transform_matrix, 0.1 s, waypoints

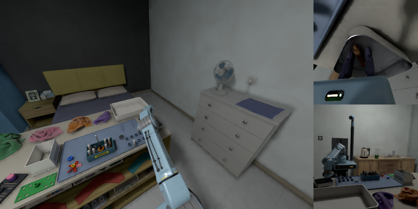R 731 -206 17, 0 0 -100, 86 -52 0, 26. Base. Camera 18 138 729, 74 -44 -50, -51 -86 0
matrix: 0.517 0.856 0.001 0.731 0.856 -0.517 -0.001 -0.206 -0.001 0.001 -1.000 0.017; gripper: 0.026
base: 0.000 0.000 0.000

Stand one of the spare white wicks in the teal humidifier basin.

matrix: 0.504 0.864 0.003 0.734 0.864 -0.504 -0.002 -0.207 0.000 0.004 -1.000 0.020
